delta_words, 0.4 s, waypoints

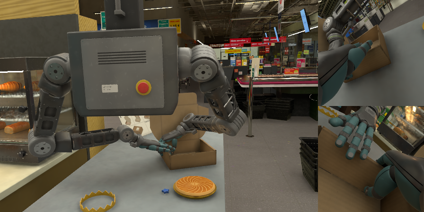R 18 495 1349, -26 96 -6, -94 -26 -20, 26, tips 15 28 123, 21 68 125, 4 69 125, -13 70 121. L -26 487 1233, 24 96 12, -88 27 -40, 28, tips 56 -104 75, 27 -143 97, 4 -151 106, -18 -145 97. Base. Camera 1344, -1 17 99, 100 4 0

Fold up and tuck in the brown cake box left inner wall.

R down 4 near 2 tipaway 0 close 16t501513497i499490498m500497499r500498500 L right 2 open 1t500500500i500500500m500497496r500500500
